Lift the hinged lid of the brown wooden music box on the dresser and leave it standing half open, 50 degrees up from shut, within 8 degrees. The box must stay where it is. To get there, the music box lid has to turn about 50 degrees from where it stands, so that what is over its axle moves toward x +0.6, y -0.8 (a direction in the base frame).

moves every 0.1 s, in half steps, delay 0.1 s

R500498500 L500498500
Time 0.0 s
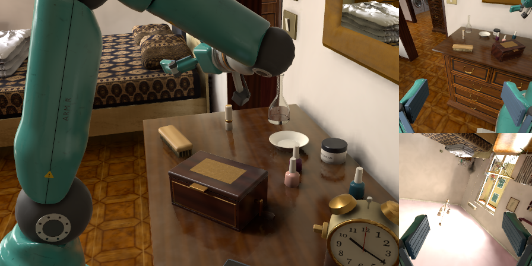C526 R490550447442516580428535440096e462508384 L361555424581528551553503415096e323511328

R499500496498498493500
R499504491495494483500
R497510484492490476500
R494516475489486471500
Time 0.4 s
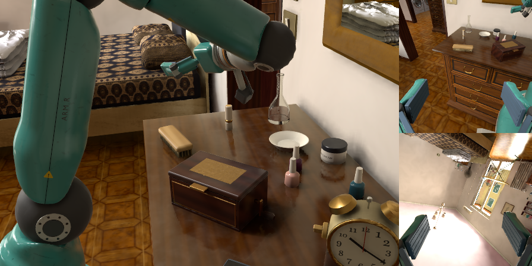C526 R490551445440525576435540436096e461508384 L361555424581528551553503415096e323511328

R496520471488484468500
R494520468489484466500
R495520466489484466500
R495522466488484468500
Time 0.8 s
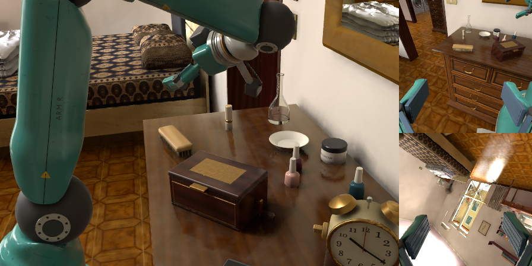C526 R489555439441543568452548427096e458507383 L361555424581528551553503415096e323511328

R495522466488482468500
R494522468488482468500
R494522468488482468500
R496524469488482468500
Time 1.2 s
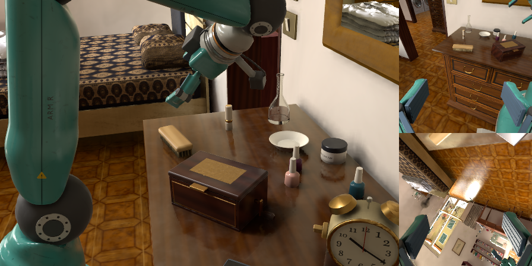C526 R488562431446565554477550417096e452506381 L361555424581528551553503415096e323511328

R496524469487480470500
R497524467487478470500
R498524470489478471500
R498524470490480469500
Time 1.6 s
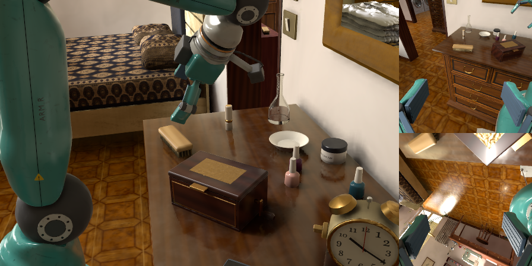C526 R487567425454579542499546411096e448505379 L361555424581528551553503415096e323511328

R498526470490478469500
R498526471489478471500
R499528474491478471500
R501528475491476471462
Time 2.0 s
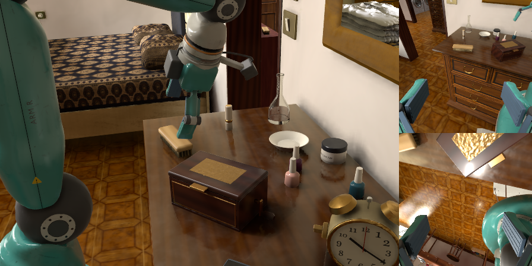C526 R487573419468590529523537410096e442505375 L361555424581528551553503415096e323511328

R500530477491476471500
R501530479493474472500
R502532482492474474500
R504532484494474475500
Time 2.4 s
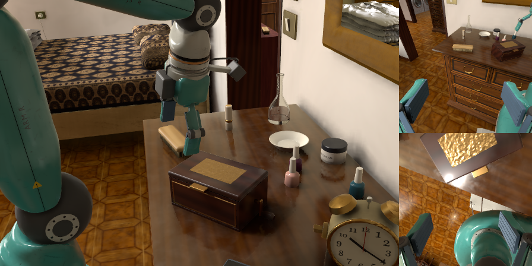C526 R487581414485597518549523416076e437506366 L361555424581528551553503415096e323511328

R504534489495474473500
R503534491497472473500
R504532495498472476500
R506530500498472476500
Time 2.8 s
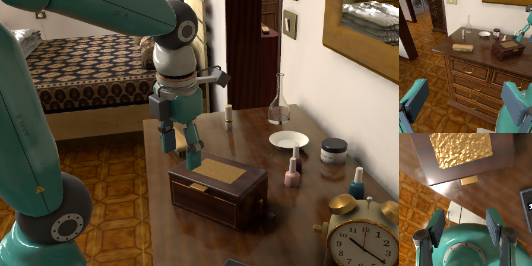C526 R488589412501599514569509428058e436507360 L361555424581528551553503415096e323511328

R506522502499474480500
R503514503499480485500
R501506503499488491500
hold
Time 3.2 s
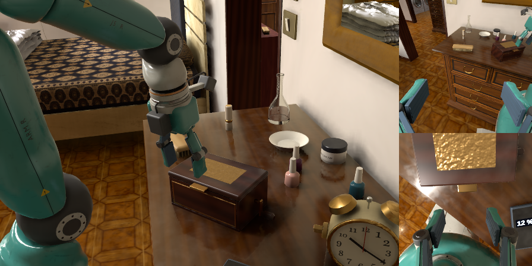C526 R488593412510599513580500440058e437508356 L361555424581528551553503415096e323511328

hold
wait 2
R501496498
hold
hold
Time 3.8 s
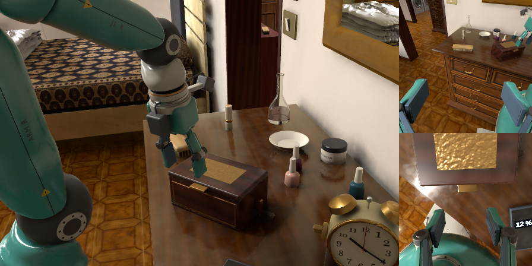C526 R488593412510599513580500440058e437508356 L361555424581528551553503415096e323511328

R502500501
R505516504
R510536508
R511550510
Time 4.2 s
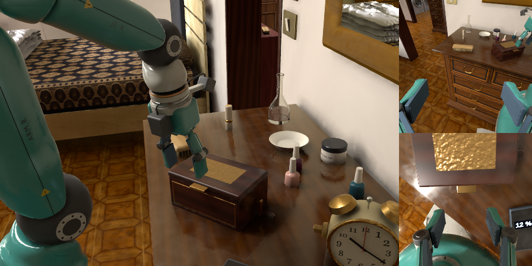C526 R489595413510599514580500440058e439507359 L361555423581528551553503415096e323511328

R512554513
R509544510
R506528506501500498472
R503514503
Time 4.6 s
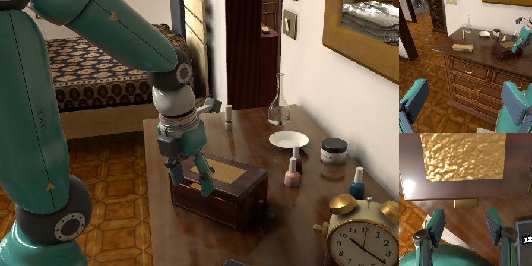C526 R492606415510599513580500440058e446506366 L361555424581528551553503415096e323511328

R501506503
hold
hold
hold
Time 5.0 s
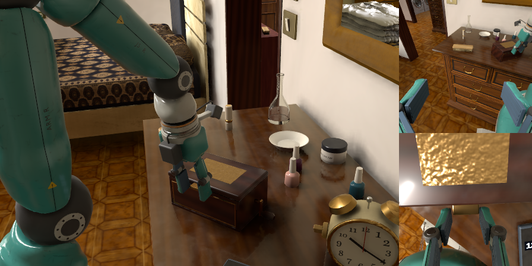C526 R492608416511598513580499440035e447506366 L361555424581528551553503415096e323511328

hold
hold
R500490500500500500490
R502478501
R503464503
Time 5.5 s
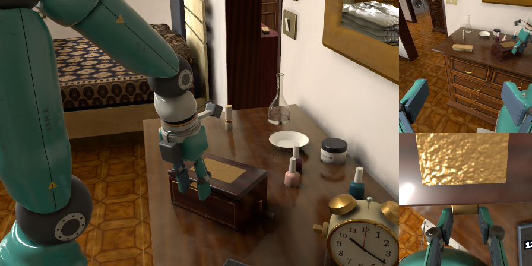C526 R492606416511599513580499440035e446506366 L361555424581528551553503415096e323511328

R506454506
R509450512
R512448515
R514448520
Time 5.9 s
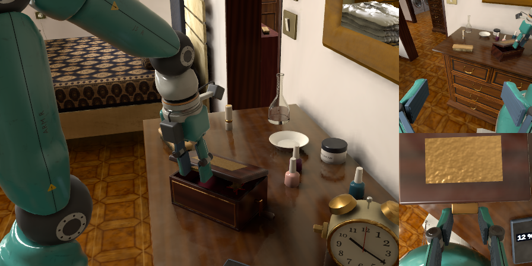C526 R494596418511599513580499440035e445506362 L361555424581528551553503415096e323511328

R517452523
R519458524
R519462524
R516472521
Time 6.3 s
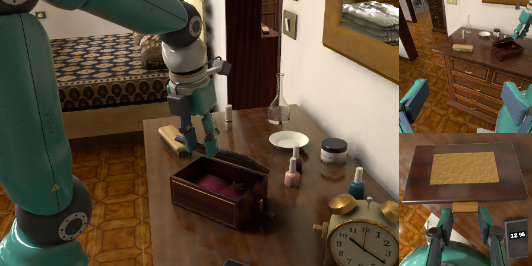C526 R497587423510599513580500440035e448507363 L361555424581528551553503415096e323511328

R512482515
hold
hold
R500498500
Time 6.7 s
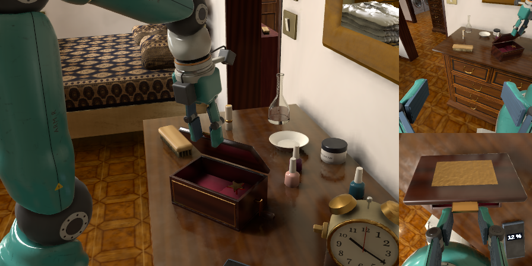C526 R499585425511599513580500440035e449506364 L361555424581528551553503415096e323511328

hold
R500498500500500500513
hold
hold
hold
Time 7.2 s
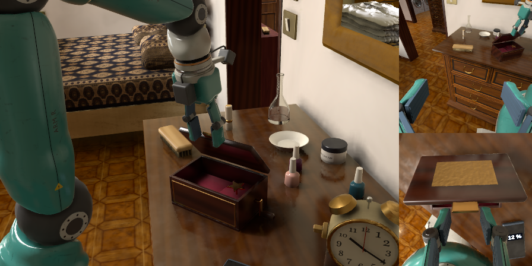C526 R499585425511599513580500440047e449506364 L361555424581528551553503415096e323511328

R498496499500500500540
R496490494500500500540
R490480486500500500540
R480466472500500500531
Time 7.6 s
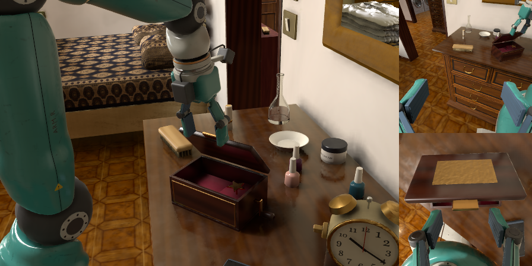C526 R498583424511599513580499440077e448507362 L361555424581528551553503415096e323511328

R471458462
R465458455
R466462454
R473470463
